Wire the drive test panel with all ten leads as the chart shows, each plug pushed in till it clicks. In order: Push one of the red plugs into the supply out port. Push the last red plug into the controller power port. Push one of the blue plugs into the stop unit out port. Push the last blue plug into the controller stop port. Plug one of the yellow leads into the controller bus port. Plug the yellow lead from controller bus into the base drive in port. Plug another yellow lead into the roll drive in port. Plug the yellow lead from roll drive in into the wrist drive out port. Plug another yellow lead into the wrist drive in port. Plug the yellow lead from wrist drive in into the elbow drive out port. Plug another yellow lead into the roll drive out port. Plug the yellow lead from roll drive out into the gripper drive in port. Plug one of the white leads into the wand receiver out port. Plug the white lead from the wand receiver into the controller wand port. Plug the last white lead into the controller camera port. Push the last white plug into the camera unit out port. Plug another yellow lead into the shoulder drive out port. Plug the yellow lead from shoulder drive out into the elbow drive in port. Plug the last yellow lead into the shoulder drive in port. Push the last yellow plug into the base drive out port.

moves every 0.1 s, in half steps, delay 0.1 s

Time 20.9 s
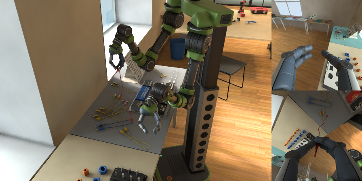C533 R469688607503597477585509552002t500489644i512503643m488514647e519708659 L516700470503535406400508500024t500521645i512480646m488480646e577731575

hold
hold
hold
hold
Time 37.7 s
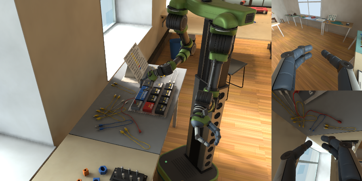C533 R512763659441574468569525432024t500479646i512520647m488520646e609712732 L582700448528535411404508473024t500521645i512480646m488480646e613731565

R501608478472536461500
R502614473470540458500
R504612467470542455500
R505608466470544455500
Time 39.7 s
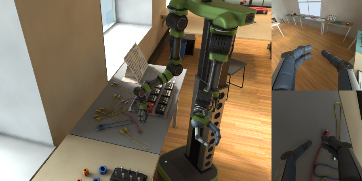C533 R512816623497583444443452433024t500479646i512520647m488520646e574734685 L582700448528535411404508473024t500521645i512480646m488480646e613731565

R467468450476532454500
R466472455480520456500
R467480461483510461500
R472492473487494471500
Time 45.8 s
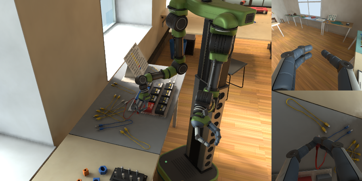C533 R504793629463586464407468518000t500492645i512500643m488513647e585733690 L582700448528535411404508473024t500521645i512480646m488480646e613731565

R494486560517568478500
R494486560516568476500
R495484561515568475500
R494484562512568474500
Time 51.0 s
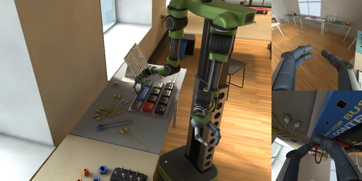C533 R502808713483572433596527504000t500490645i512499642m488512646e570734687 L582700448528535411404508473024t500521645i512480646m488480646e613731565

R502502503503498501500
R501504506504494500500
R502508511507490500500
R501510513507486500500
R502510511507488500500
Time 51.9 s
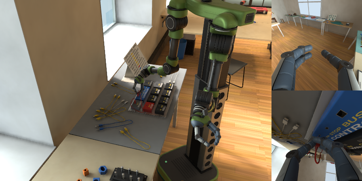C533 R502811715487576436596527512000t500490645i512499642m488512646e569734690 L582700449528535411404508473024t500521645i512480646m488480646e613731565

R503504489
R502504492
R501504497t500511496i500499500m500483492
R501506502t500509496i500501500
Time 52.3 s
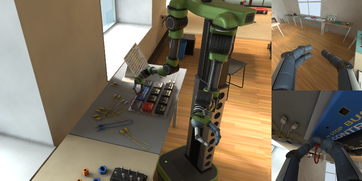C533 R502812713488576436596527513000t500490645i512499642m488512646e569734689 L582700448528535411404508473024t500521645i512480646m488480646e613731565

Rt500512495i500498499m500482491
R501506502t500515493i500496498m500480490
Rt500517492i500494497m500478489
Rt500520490i500493496m500476487
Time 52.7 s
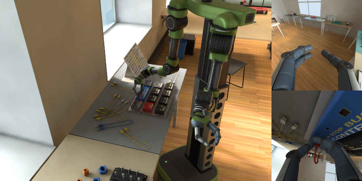C533 R502812713488575436596527513000t500490645i512498642m488512646e569734689 L582700448528535411404508473024t500521645i512480646m488480646e613731565

Rt500522488i500492495m500474486
Rt500523487i500492495m500473485
hold
Rt500522488
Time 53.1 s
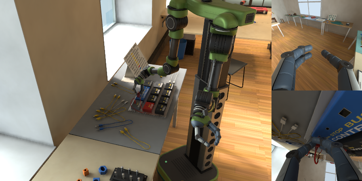C533 R502812713488575436596527513000t500491644i512496641m488512646e569734690 L582700448528535411404508473024t500521645i512480646m488480646e613731565

R503508501
R503514501
R502518499
R502518499
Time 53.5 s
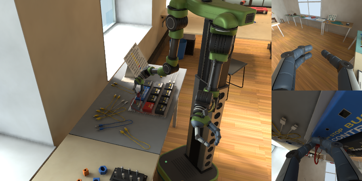C533 R502813713488575435595527513000t500491644i512496641m488512646e568734690 L582700448528535411404508473024t500521645i512480646m488480646e613731565

R502518499
R501520497
hold
hold
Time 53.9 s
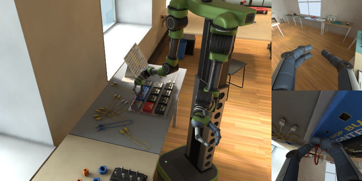C533 R502814714488575435595527513000t500492644i512496641m488512646e568734691 L582700448528535411404508473024t500521645i512480646m488480646e613731565

R501514497
hold
Rt500525485m500477490
R501514497
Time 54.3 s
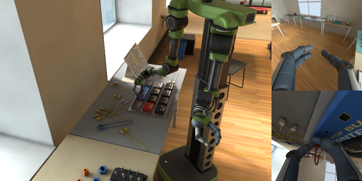C533 R502814714488575435595527513000t500492644i512496641m488512646e567734691 L583700448528535411404508473024t500521645i512480646m488480646e613731565

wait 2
R501508497t500513494i500496498m500488496
R501502497t500499500i500499500m500499500
R499500498t500498500i500502500m500501500
R500500500t500500499i500501500 L498498504
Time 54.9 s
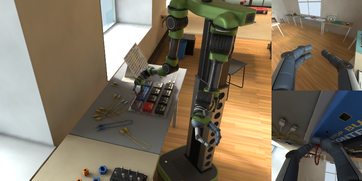C533 R502814713488575435596527513000t500490644i512497641m488514646e568734691 L583700448528535411404508473024t500521645i512480646m488480646e613731565

R500492504t500500499i500502500m500501500 L495506508500502500500
R505486511t500498500i500503501m500502500 L488516514502506499500
R508474521t500491501i500516504m500508500 L474534527503512498500
R512464530t500491502i500519505m500509500 L459550541505520497500
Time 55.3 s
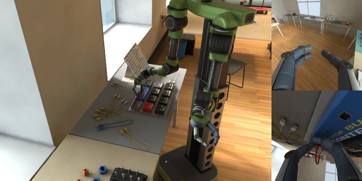C533 R502813714488575436596526513002t500489644i512499641m488517647e568734690 L581701450527535410404509475024t500521645i512480646m488480646e613732566

R512448535t500492501i500517504m500505500 L442570554509526495500
R512432535i500510502m500499500 L431582563509530495500
R509412530502498499500i500506501 L422590568509532492500
R505396523504498500500 L421594570509534492500
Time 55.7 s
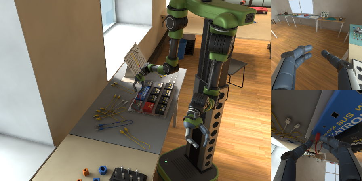C533 R503805719488576436596527513022t500480645i512517646m488522647e569734690 L571712458516538409401512488024t500521645i512480646m488480646e616733573

R491382515512496500500i500502501 L421594570509534492500
R476374510523492500500 L421594570509534492500
R458374507536486501500 L422594571509534492500
R443378507548484501500 L420594572508534490500
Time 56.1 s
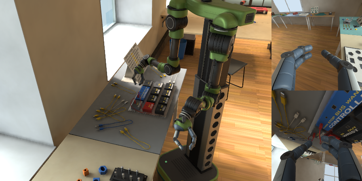C533 R501787722490581442595525518023t500479645i512520647m488520647e571734687 L558727468501542409402517507024t500521645i512480646m488480646e620734582

R430384508556482503500 L420594572508534490500
R424386509561480505500 L419594571508534490500
R421388508564480508500 L419594571506534491500
R423388507566480512500 L419594571506534491500
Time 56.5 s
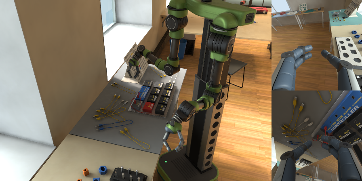C533 R490770724493594468592518534023t500479645i512520647m488520647e570734686 L545742480488546412406522525024t500521645i512480646m488480646e623734587

R423390507565482514500 L421596570505534490500
R423390507566484516500 L421594570505534490500
R424392506564484517500 L421594570505534490500
R424392506564486520500 L419592571504534488500
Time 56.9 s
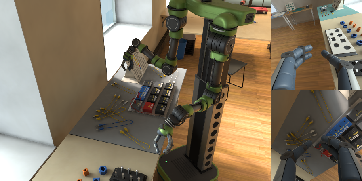C533 R478753726488599502587509548023t500479645i512520647m488520647e566734689 L531757491475549417413526542024t500521645i512480646m488480646e624734587

R424394506563486523500 L419594571504534488500
R425396508563486523500 L421592570504534488500
R427396507562488525500 L425586565504530491500
R427396507561488526500 L434576557504526491500
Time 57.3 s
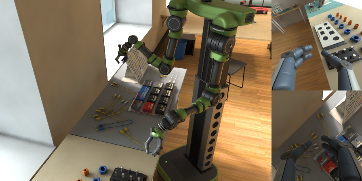C533 R465736728476591534583500556023t500479645i512520647m488520647e560733690 L518772502464553423424531557024t500521645i512480646m488480646e622734585

R429398506560488529500 L450558545503522493500
R428398509559490532500 L466540532501516495500
R429398510558490533500 L482524520
R431400509556492534500
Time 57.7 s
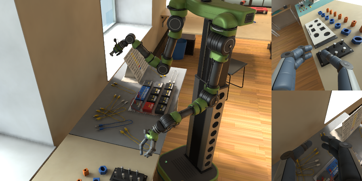C533 R453720730461571559580494560023t500479645i512520647m488520647e555732689 L510781509458555428432533565024t500521645i512480646m488480646e618734583

R435408509551492534500
R441420508545494531500
R456438505534496526500
R470454504523498519500
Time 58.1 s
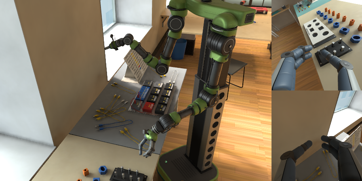C533 R442705732448545573579491561023t500479645i512520647m488520647e552732688 L509782510458556429433533566024t500521645i512480646m488480646e617734583

R485474502514498512500
R494486501
hold
hold
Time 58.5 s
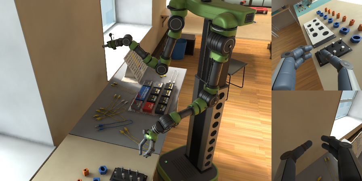C533 R439701732445535576579491561023t500479645i512520647m488520647e551732688 L509782510458556429433533566024t500521645i512480646m488480646e617734583

R503498501
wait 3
R504498500 L502500499
L502500496
hold
hold
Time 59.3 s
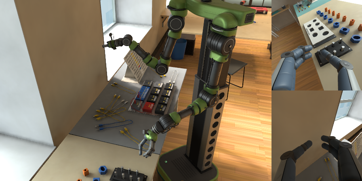C533 R439701732445535576578491561023t500479645i512520647m488520647e551732688 L509782509458556429433533566024t500521645i512480646m488480646e617734583

hold
hold
B500500498
B501500491
B503499479
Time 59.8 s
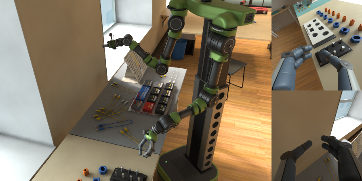C533 R439701733445535576579491561023t500479645i512520647m488520647e551732688 L508782509457556429433533566024t500521645i512480646m488480646e617734582

B504498467
B506497456
B507497446
B508496437
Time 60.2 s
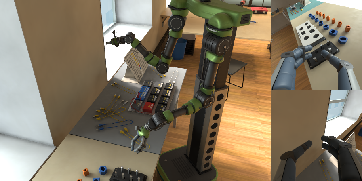C533 R447701750453535581585491553023t500479645i512520647m488520647e554732693 L493782521450556434440533573024t500521645i512480646m488480646e610734582

B509495430
B510495424
B510495420
B510495418
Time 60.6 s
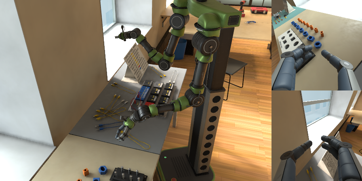C533 R468701783471535589594491534023t500479645i512520647m488520647e560732705 L466782549438556445456533583024t500521645i512480646m488480646e594734585

B510494418
B510495420
B510495423
R503498498 B510496428
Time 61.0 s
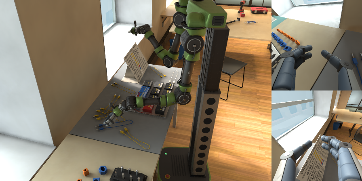C533 R500701814492535593599491512023t500479645i512520647m488520647e571732716 L443782586427556461477533591024t500521645i512480646m488480646e576734592

B509496435
B507496444
B506497453
B504498464
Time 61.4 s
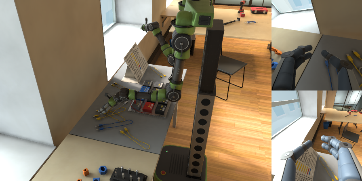C533 R528701832509535593599491494023t500479645i512520647m488520647e582732723 L432782618421556475493533594024t500521645i512480646m488480646e563734600

B503499475
B501499488
hold
hold
